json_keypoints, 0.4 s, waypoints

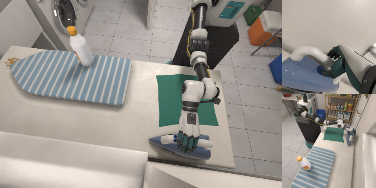R 854 -236 122, 50 0 -87, 87 0 50, 56, tips 15 12 124, 21 82 126, 4 82 125, -12 83 122, -27 85 109. Camera 943 -436 709, -44 -3 -90, -13 99 3
{"arm": {"points": [794.5, -235.7, 226.7, 821.1, -235.8, 103.7, 886.7, -236.1, 141.1], "thumb": [15.2, 11.6, 124.5], "index": [21.1, 82.3, 125.6], "middle": [4.2, 82.0, 125.4], "ring": [-12.1, 83.3, 121.6], "little": [-27.2, 84.9, 109.0]}}

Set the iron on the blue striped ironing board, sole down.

{"arm": {"points": [794.6, -235.7, 226.5, 836.2, -235.9, 112.1, 871.8, -236.0, 132.4], "thumb": [15.3, 29.2, 124.5], "index": [21.1, 61.5, 125.7], "middle": [4.3, 62.2, 125.5], "ring": [-12.1, 63.5, 121.7], "little": [-27.3, 63.9, 109.0]}}
